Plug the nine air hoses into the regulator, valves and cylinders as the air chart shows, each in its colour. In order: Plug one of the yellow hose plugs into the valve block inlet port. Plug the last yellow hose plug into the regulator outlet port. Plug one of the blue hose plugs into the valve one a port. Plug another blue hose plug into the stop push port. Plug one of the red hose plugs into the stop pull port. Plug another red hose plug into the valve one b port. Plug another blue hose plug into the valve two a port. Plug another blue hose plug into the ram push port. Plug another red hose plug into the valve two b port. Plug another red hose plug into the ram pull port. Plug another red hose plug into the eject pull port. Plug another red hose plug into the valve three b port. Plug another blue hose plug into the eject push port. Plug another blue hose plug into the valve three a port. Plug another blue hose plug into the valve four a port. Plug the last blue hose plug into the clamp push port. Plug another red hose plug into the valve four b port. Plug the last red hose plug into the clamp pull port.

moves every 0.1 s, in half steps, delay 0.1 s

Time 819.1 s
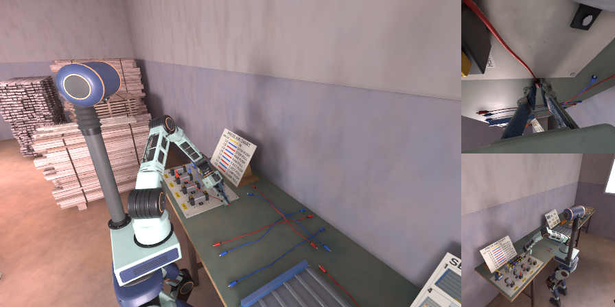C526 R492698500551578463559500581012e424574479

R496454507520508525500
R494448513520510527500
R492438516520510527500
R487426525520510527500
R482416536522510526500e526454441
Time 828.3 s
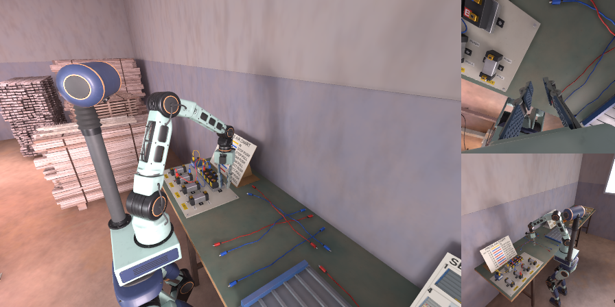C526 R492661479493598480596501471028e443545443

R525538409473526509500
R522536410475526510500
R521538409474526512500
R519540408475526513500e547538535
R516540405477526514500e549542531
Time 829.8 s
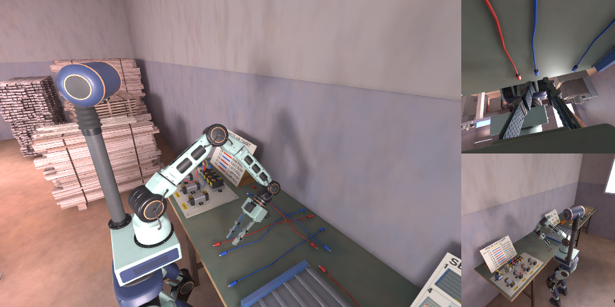C526 R502688421437564456557500418028e484580455

R500500500500500500500
hold
hold
hold
R487516491500502500500
R473532483500506500500
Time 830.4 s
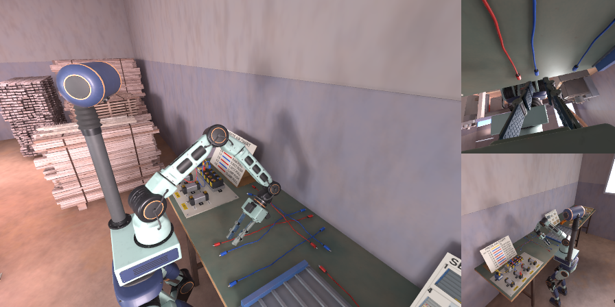C526 R501688421437564456557500418028e485581455

R467540477500508500500
R469540478501508498500
R474532481
R481524485500502500500
R490516494
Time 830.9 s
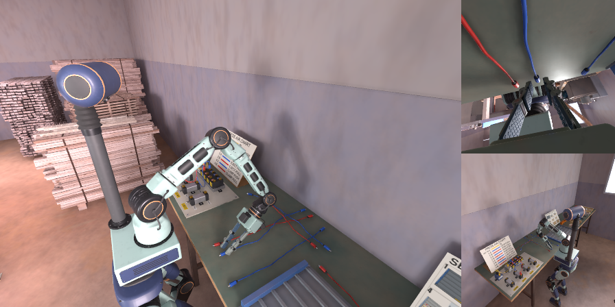C526 R494698415434564460552500415028e487583454

R496510500
R499506502
R500506500
hold
R500506500500500500497
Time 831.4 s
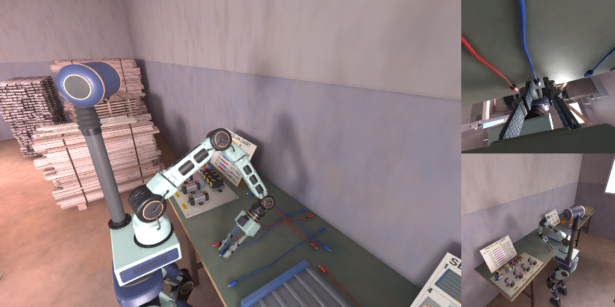C526 R492700415434564460552500415028e488584454

R500506500501500498490
R500506500501500498490
R502504501500500500490
R502504501500500500491
R500504500500500500486
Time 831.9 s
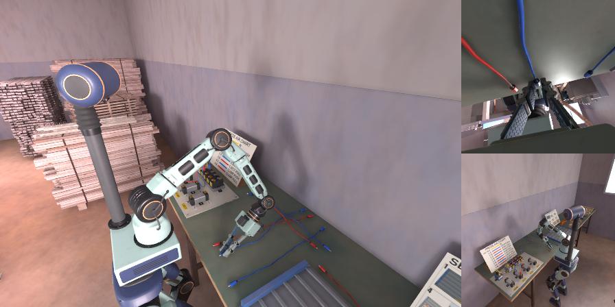C526 R493700415434563460552500415013e488585454

hold
hold
hold
hold
hold
R502478501501500498500e487482501
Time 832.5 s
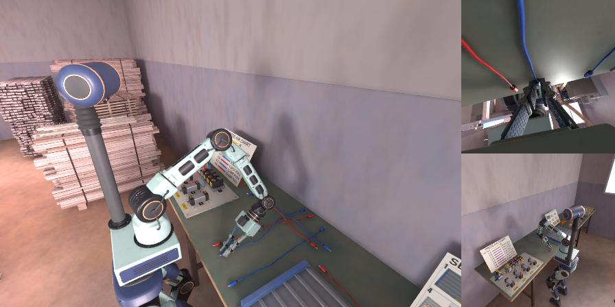C526 R493700415434563460552500415012e488585454

R506452502503502495500e477460495
R519430503506502490500
R538422503510502485500
R556416505512500481500
R565414506512498477500
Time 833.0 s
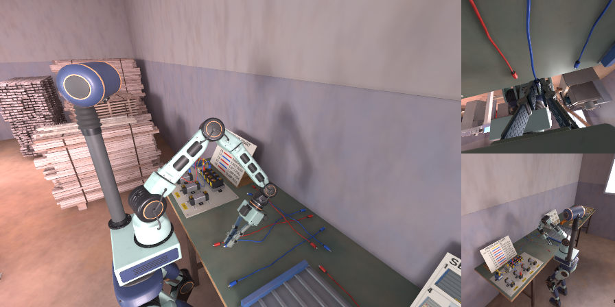C526 R500682416442574466551500414012e479568448

R572416506513494475500
R576418508515492476500
R578420507515492476500
R580422509516494475500
R578422512517494473500
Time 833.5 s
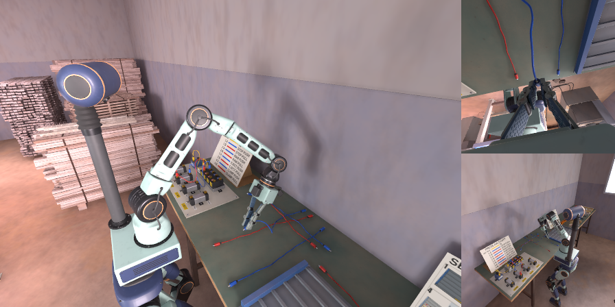C526 R521660418463589475556500417012e470555437

R575420517519492474500e472472473
R572418525519492474500
R569416533519494474500
R562416537520494472500
R556416543520494472500
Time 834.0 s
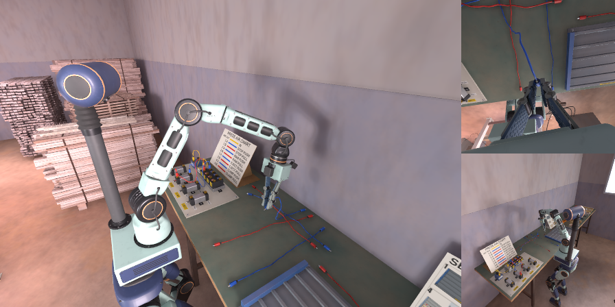C526 R540638425487599490561500421012e463548430

R550414551522496474500
R545416560522496474500
R536416566522496474500
R530418569522498474500
R527416572522500474500
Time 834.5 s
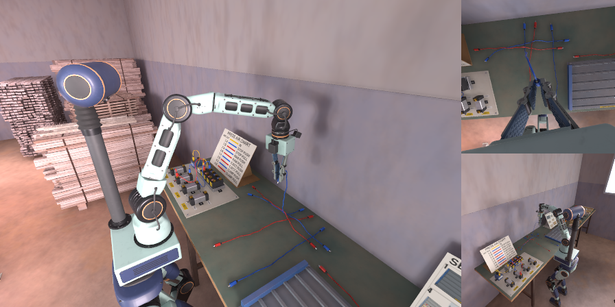C526 R551615442512599509564500423012e456543424

R524414570521502475500
R524410566521502475500
R527408558521504475500
R531404551520506477500
R532402542520508477500
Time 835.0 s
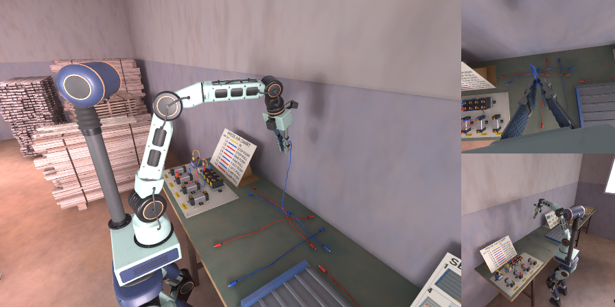C526 R558590458534591526561500421012e450540422

R534398532518512476500
R534394524517514478500
R535398515514514478500
R536404511512516481500
R528412511510516485500
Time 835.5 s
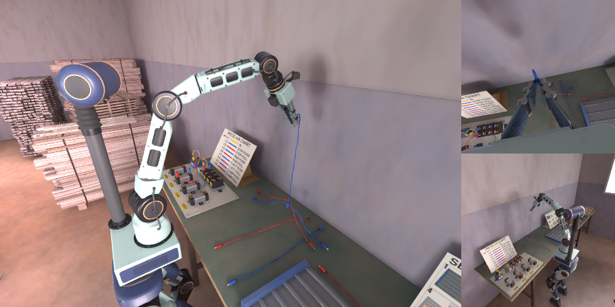C526 R568563465554578532551500414012e451541423

R519428515505514489500
R505456518499510497500
R495482518497508505500
R495498511
R497504505500500504500
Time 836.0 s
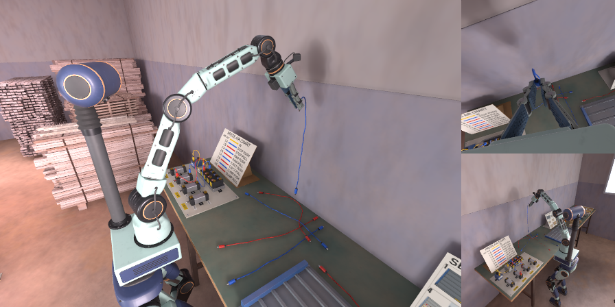C526 R569553469558577527542499409012e457544427

hold
R500502500500500500500
hold
hold
hold
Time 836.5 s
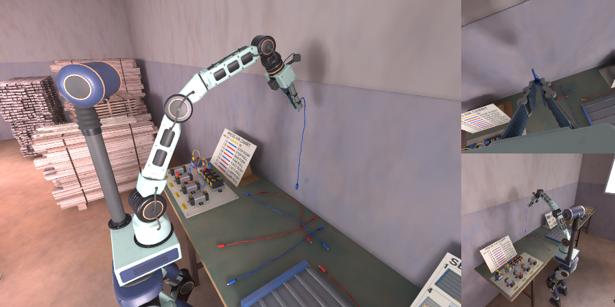C526 R569553469557578527543500410012e457544428

hold
hold
hold
hold
hold
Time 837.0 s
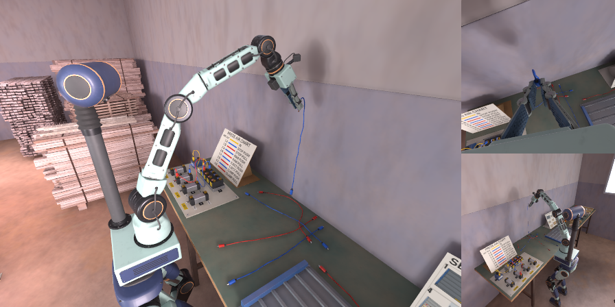C526 R569553469557578527543500410012e457544428

hold
hold
hold
hold
hold
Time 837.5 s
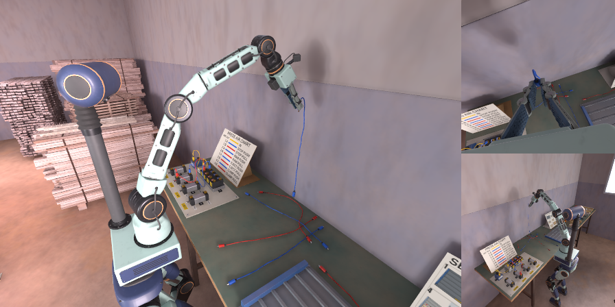C526 R569553469557578527543500410012e457544428

hold
hold
hold
hold
hold
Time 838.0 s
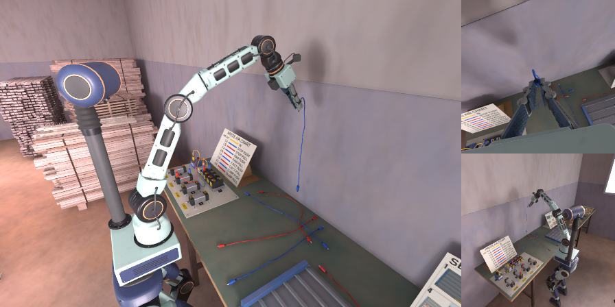C526 R569553469557578527543500410012e457544428

hold
hold
hold
hold
hold
